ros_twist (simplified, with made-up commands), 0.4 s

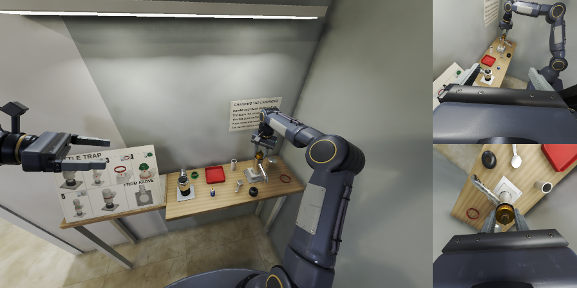R 573 -340 171, 0 0 -100, 69 72 0, 39. L 398 236 425, 24 -87 -43, -94 -32 12, 110. Base. Camera 58 -15 684, 77 -14 -62, -17 -98 0

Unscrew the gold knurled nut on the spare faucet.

right_twist: {linear: {x: 0.000, y: 0.000, z: 0.000}, angular: {x: 0.00, y: 0.00, z: 0.01}}
right_gripper: {position: 0.054}
left_twist: {linear: {x: 0.000, y: 0.000, z: 0.000}, angular: {x: 0.00, y: 0.00, z: 0.00}}
left_gripper: {position: 0.110}
cmd_vel: {linear: {x: 0.000, y: 0.000}, angular: {z: 0.000}}
